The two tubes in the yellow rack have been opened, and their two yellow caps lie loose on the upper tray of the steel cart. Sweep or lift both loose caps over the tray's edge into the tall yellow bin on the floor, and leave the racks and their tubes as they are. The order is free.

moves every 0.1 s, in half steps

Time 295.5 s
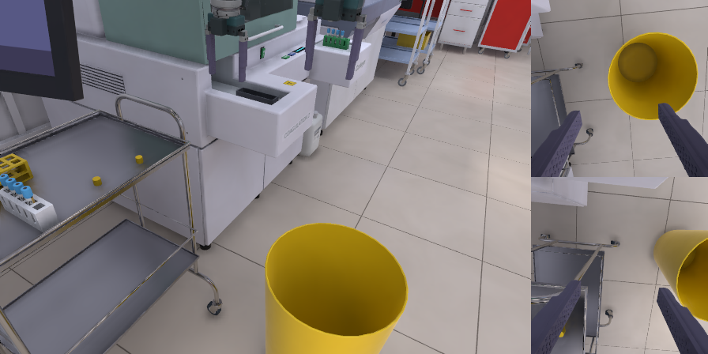C535 R478580473500600500587500451080e477521528 L535562434500600500587500451080e583507408

R500500500500500500466
R489490492498506501500 L502498492
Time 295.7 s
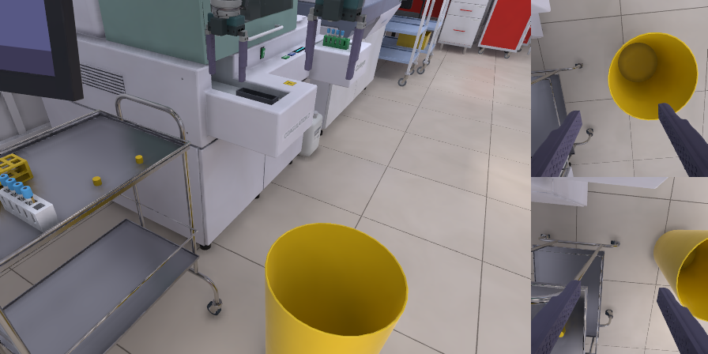C535 R478580473500600500587500451080e477521528 L535562434500600500587500451080e583507408

R475476480497514502500 L506496478
R453460465495524503500 L511494462
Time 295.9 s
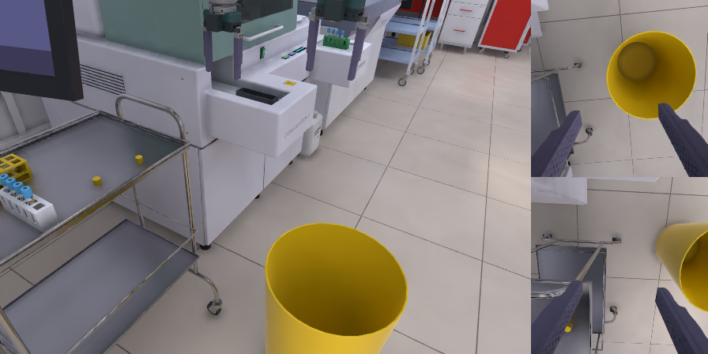C535 R474577470499600499584500446072e476521527 L535561432500600500587500451080e584506407

R434448452493532504500 L513492449
R419444447492536507500e467480454 L516492443
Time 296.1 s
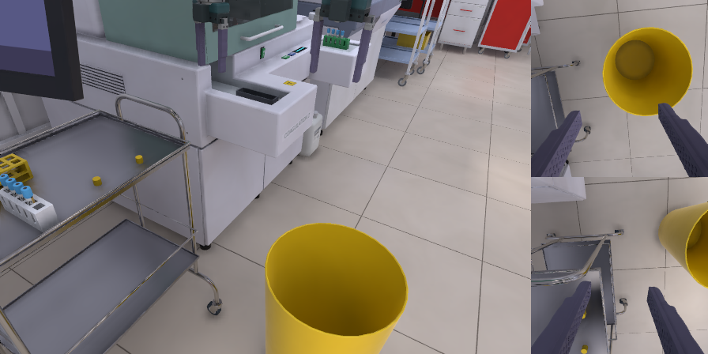C535 R469573467498600497579500439059e474521523 L537561428500600500587500451080e587505405

R414446445492538509500e465474453 L517492440
R410450447492538509500e466468452 L517492440
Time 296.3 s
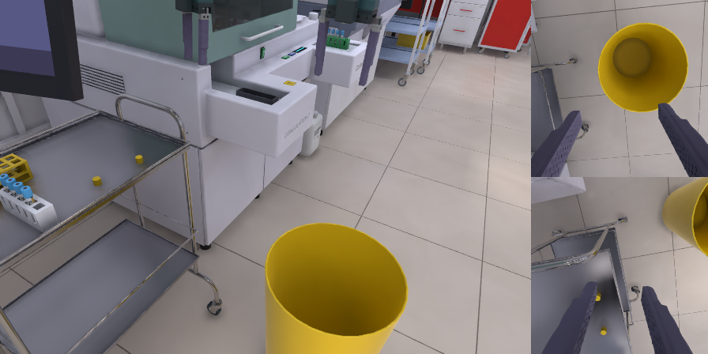C535 R458566460493600494568500426046e471518518 L539560420500600501587500451080e591504404

R409454448492538509500e475476448 L517490440
R403460449491538512500 L517490440
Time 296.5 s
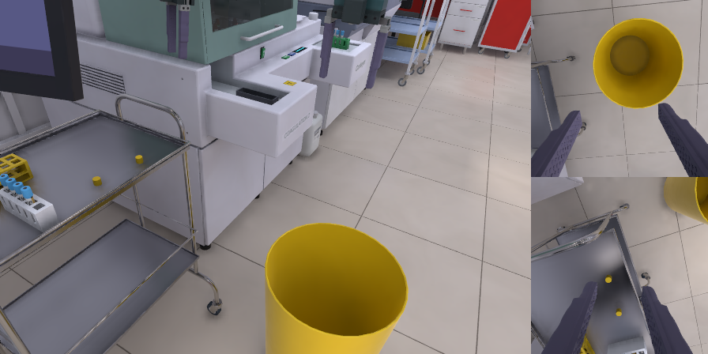C535 R449561454490599492557500418046e468515513 L540559414500600500587500451080e594502403

R399468451492538514500 L518490439
R404476456494536515500 L516492443
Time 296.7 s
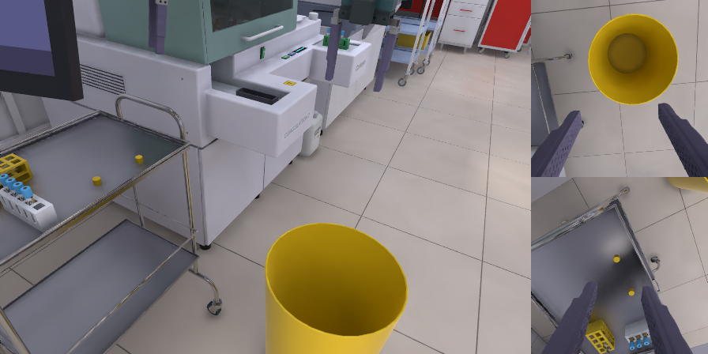C535 R439558450484598492546500411046e467514507 L542558408500600501587500451080e597501402

R415482463496530514500 L514492451
R433488471495524512500 L511494462
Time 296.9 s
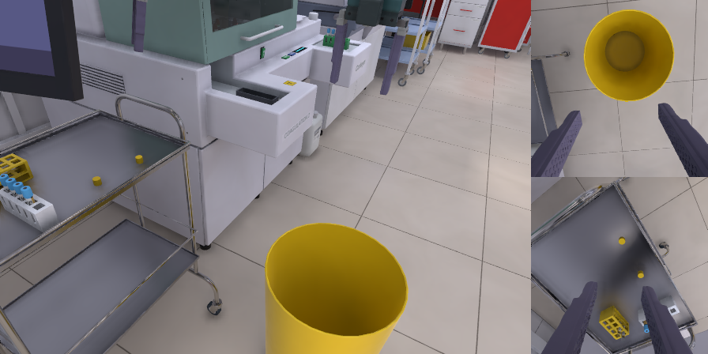C535 R432557447481598492538500408046e466512500 L543557404500600500587500451080e599500401

R447494479496518509500 L509496472
R467498486497510506500 L505498484
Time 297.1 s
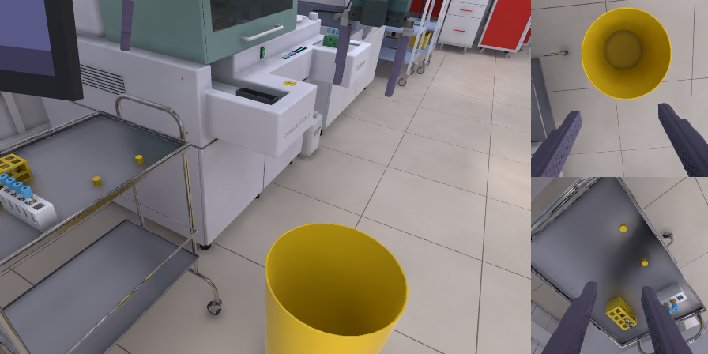C535 R427556445478597492532500405046e466511497 L544557401500600500587500451080e600499401

hold
R497500499 L501500497
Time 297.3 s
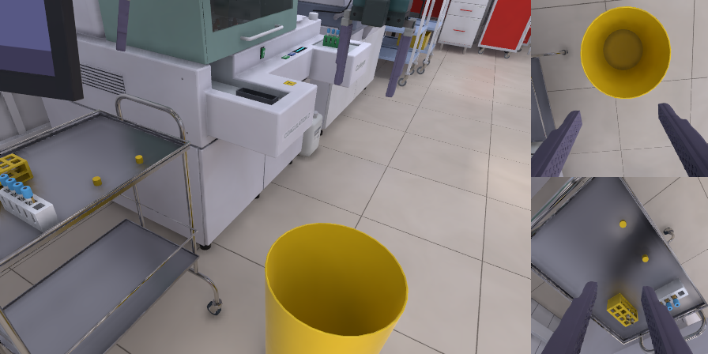C535 R425556444477597492530500405046e466510495 L544556400500600500587500451080e600499401

R498500501501500502500
hold
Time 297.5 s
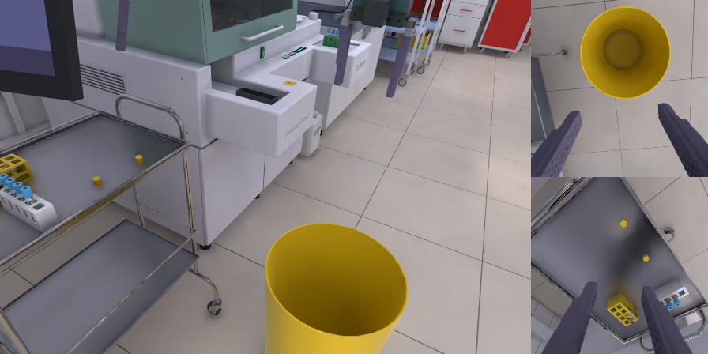C535 R425556444476597492530500405046e466511496 L544556400500600500587500451080e600499401

hold
R500502500
R500506500e500506500 L501506502e499504498
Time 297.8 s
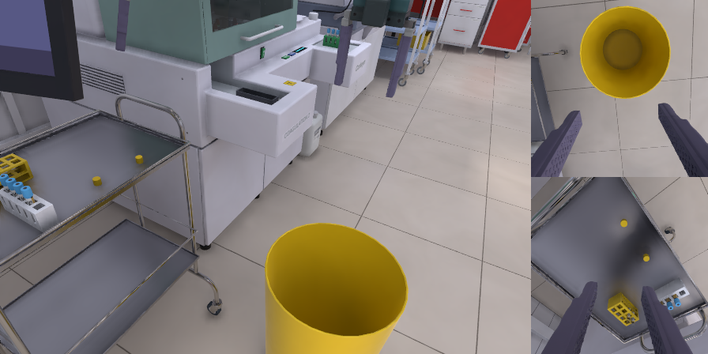C535 R425556444476597493530500405046e466511495 L544556400500600500587500451080e600499401

R500516500e500516500 L500516500e499514498
R500526500e498528501 L500528500e500526500
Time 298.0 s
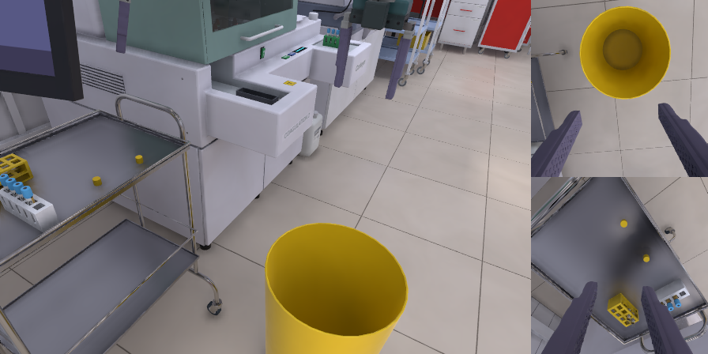C535 R425557444476597493530500405046e466512495 L545558400500600500587500451080e600500401

R500536500e500536500 L500536500e498536501
R500546500e501544502 L500546500e498544501
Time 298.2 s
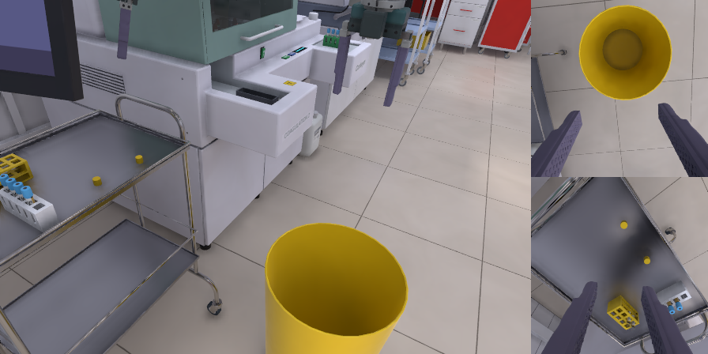C535 R425561444476597493530500405046e466515495 L544562400500600500587500451080e600504401

R502556499e503548501 L500554500e499550503
R500554500e501548502 L500554500e498548501
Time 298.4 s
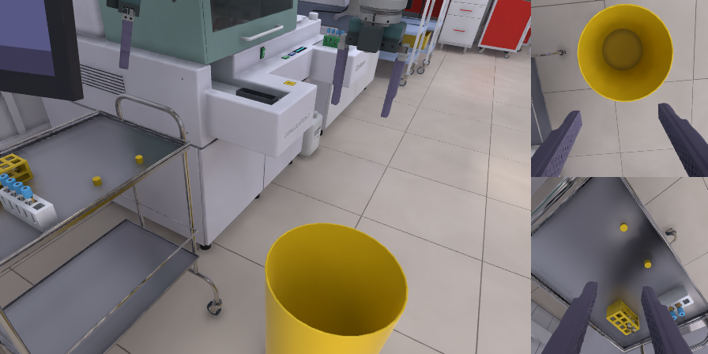C535 R425565444476597492530500405046e466520496 L545566400500600500587500451080e600509401

R500548500e501546502 L500546500e500546500
R500542500e498546501 L500542500e500544500
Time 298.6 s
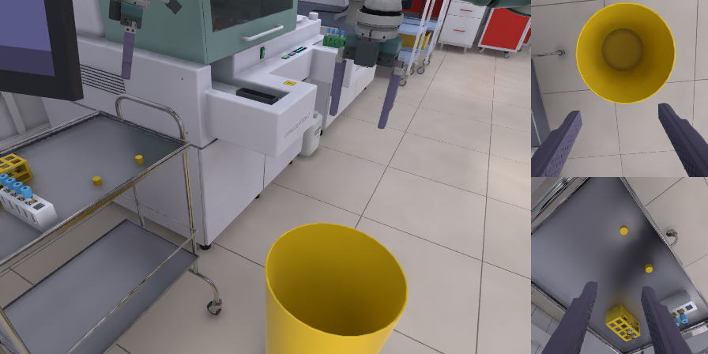C535 R425572444476597493530500405046e466525496 L544572400500600500587500451080e600514401

R500546500e500546500 L501546502e500548500
R500548500e501548502 L500550500e498548501
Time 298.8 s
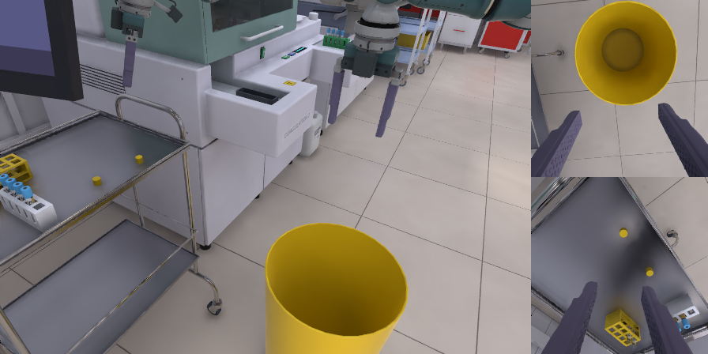C535 R425576444476597492530500405046e466530496 L545577400500600500587500451080e600518401

R501546502e500546500 L500546500e498546501
R500542500e500544500 L500544500e498542501
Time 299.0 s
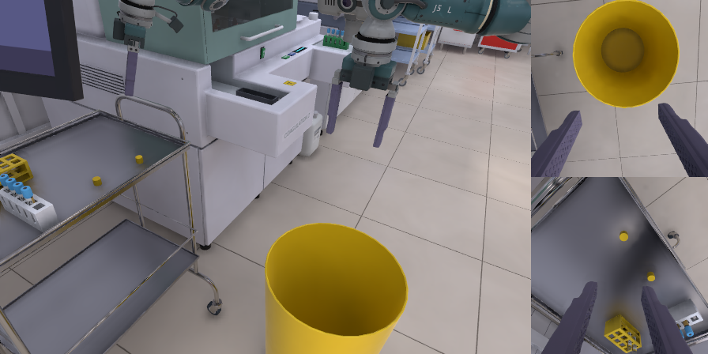C535 R425581444476597492530500405046e466534496 L545582400500600500587500451080e600523401

R500542500e500544500 L500542500e500542500
R500544500e500544500 L500544500e500544500
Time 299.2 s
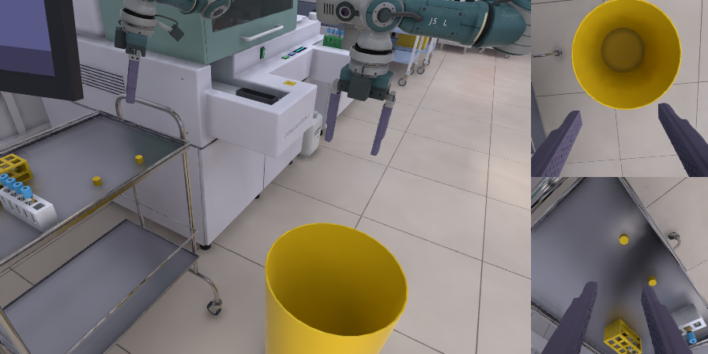C535 R425585444476597493530500405046e466539496 L545586400500600500587500451080e600528401

R500546500e500544500 L500544500e498546501
R500542500e500542500 L500542500e498542501
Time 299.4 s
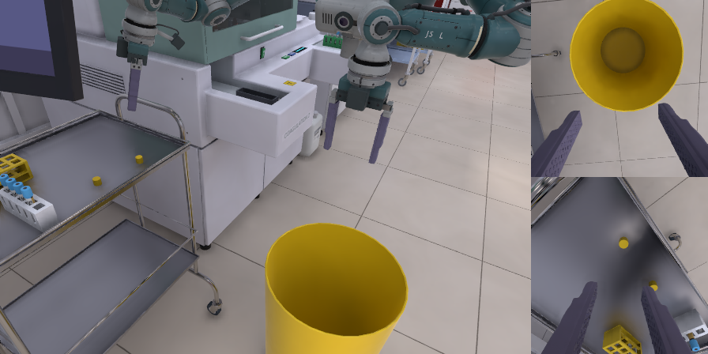C535 R425590444476597492530500405046e466543496 L545591400500600500587500451080e600532401

R500542500e500542500 L500542500e500540500
R500542500e500542500 L500542500e500542500
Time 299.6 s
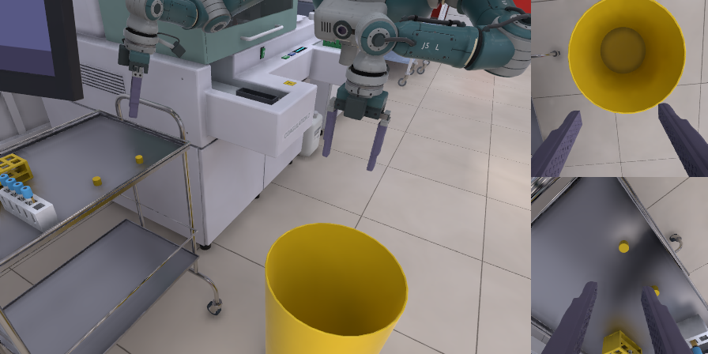C535 R425593444476597493530500405046e466548496 L544594400500600500587500451080e600536401

R500542500e500542500 L500542500e500542500
R500538500e498542501 L500538500e500540500
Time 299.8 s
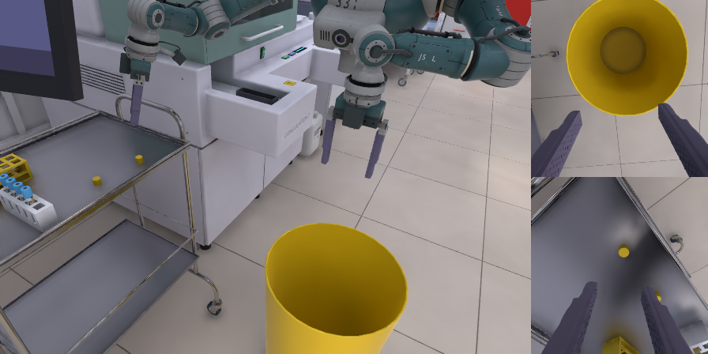C535 R425599444476597493530500405046e466552496 L545599400500600500587500451080e600541401

R500544500e500546500 L500544500e500544500
R500544500e500544500 L500544500e500546500
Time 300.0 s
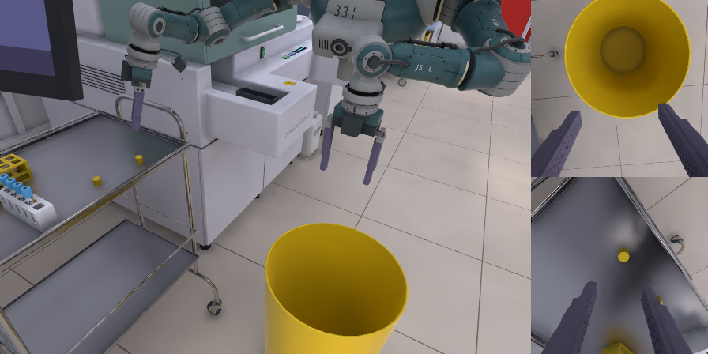C535 R425603444476597492530500405046e466556496 L544603400500600500587500451080e600545401

R500544500e500544500 L500544500e498544501
R500536500e498542501 L500538500e499540498
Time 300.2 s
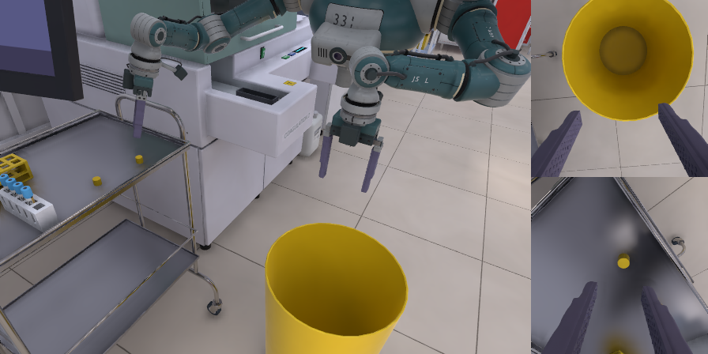C535 R425607444476597492530500405046e466561496 L545608400500600500587500451080e600550401

R500528500e497538499 L500528500e499536498
R500518500e497522499 L500516500
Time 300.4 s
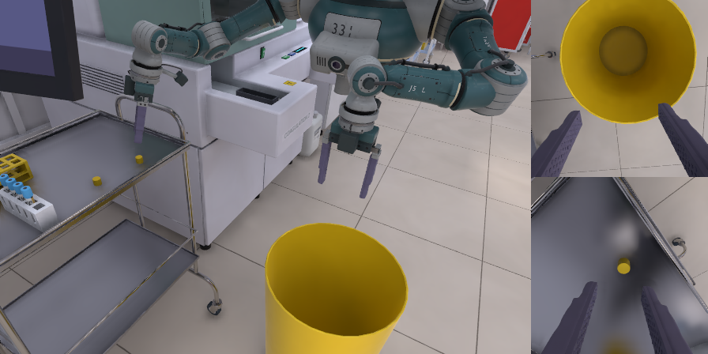C535 R425610444476597493530500405046e466565496 L545611400500600500587500451080e600553401

Re500508500
hold
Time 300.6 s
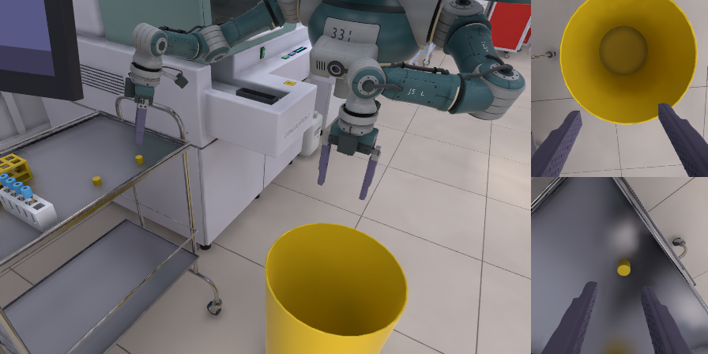C535 R425611444476597493530500405046e466566496 L544612400500600500587500451080e600554401

hold
hold
hold
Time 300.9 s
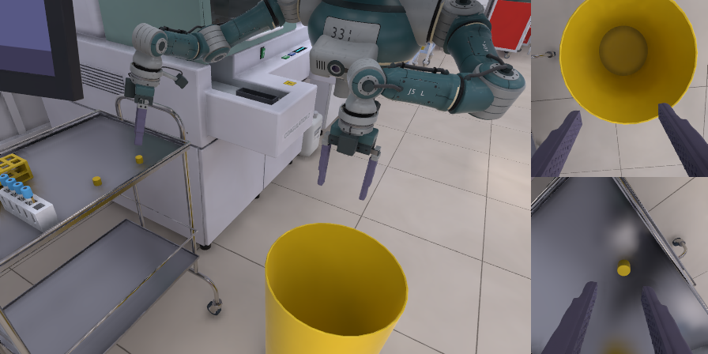C535 R425611444476597493530500405046e466566496 L544612400500600500587500451080e600554401

R497528495 L500502500
R497556490500502500488
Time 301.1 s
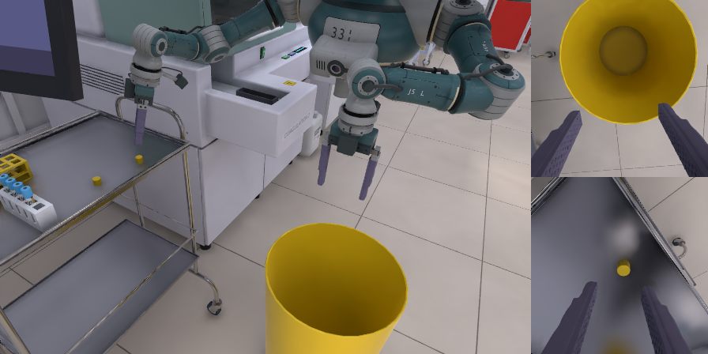C535 R425612444476597492530500405046e466566495 L544612400500600500587500451080e600554401

R498566492
R496556493
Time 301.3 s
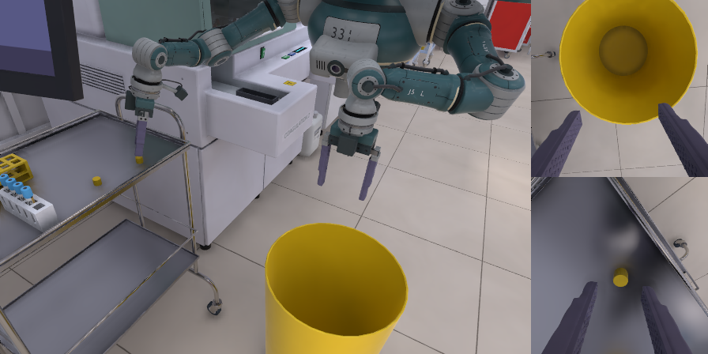C535 R424618443476597493530500404046e467568494 L544612400500600500587500451080e600555401

R494542497
R495528498
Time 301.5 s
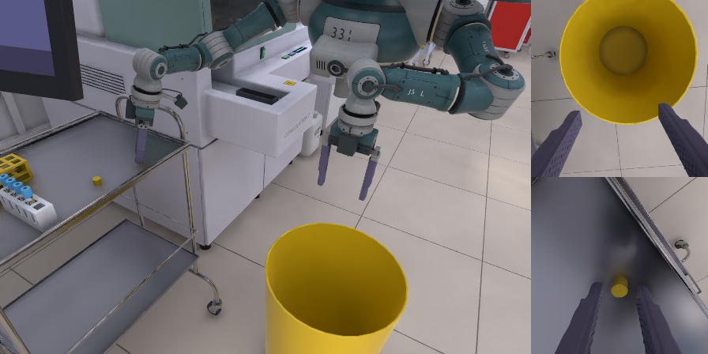C535 R424624442476597493530500404034e468569493 L544612400500600500587500451080e600555401

R497516499
R500506500
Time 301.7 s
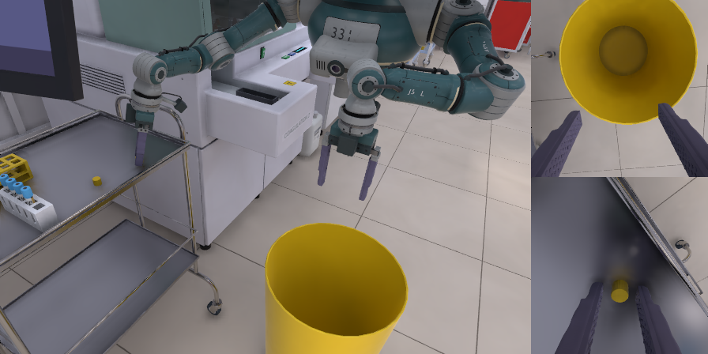C535 R423626442476597493529500404034e469570492 L544612400500600500587500451080e600555401

hold
R500498500500500500466
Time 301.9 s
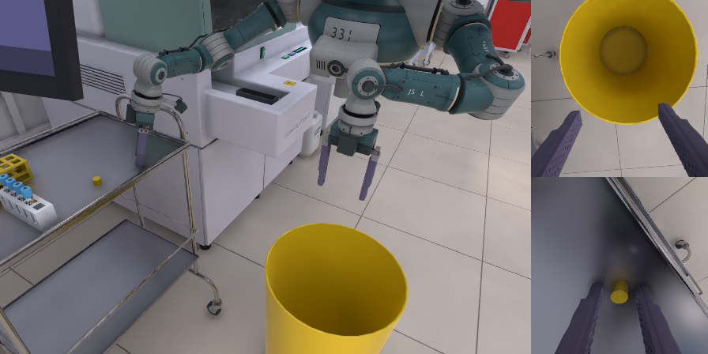C535 R424626442476597493530500404034e469570493 L544612400500600500587500451080e600555401

R500500500
hold
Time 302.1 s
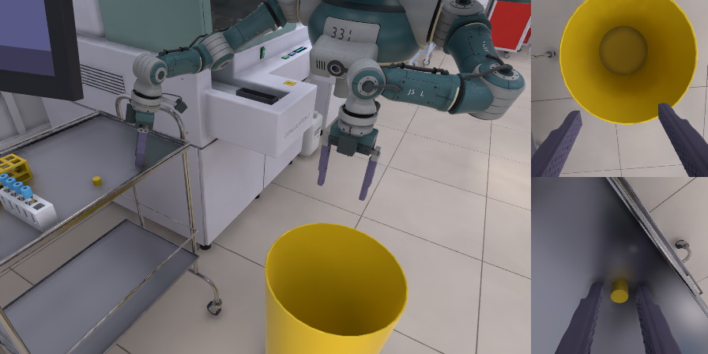C535 R424626442476597493530500404031e469570493 L544612400500600500587500451080e600555401

hold
hold
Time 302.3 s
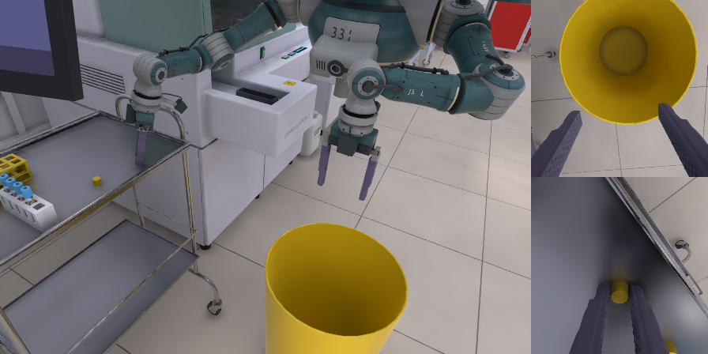C535 R424626442476597493530500404021e469570493 L544612400500600500587500451080e600555401

hold
R500496500
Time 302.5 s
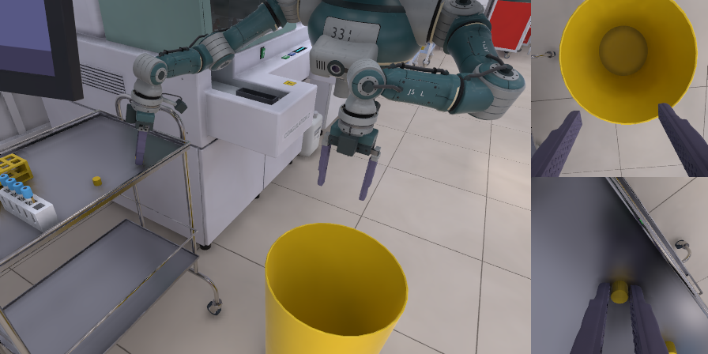C535 R424626442476597493530500404020e469570493 L544612400500600500587500451080e600555401

R500474500
R503448501
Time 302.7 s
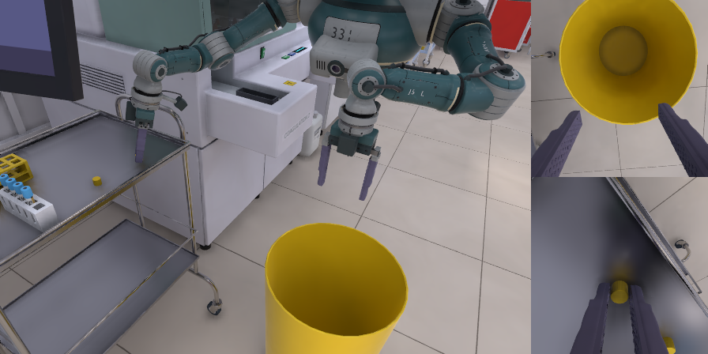C535 R424623442476597493530500404020e468569493 L545612400500600500587500451080e600555401

R503430501
R504430503
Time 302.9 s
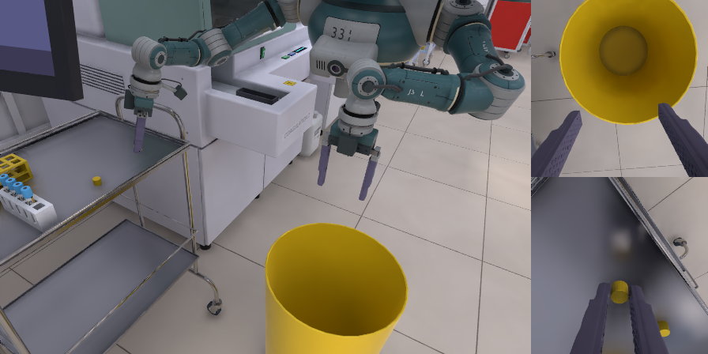C535 R424616442476597492530500404020e467568494 L544612400500600500587500451080e600555401

R503452501
hold
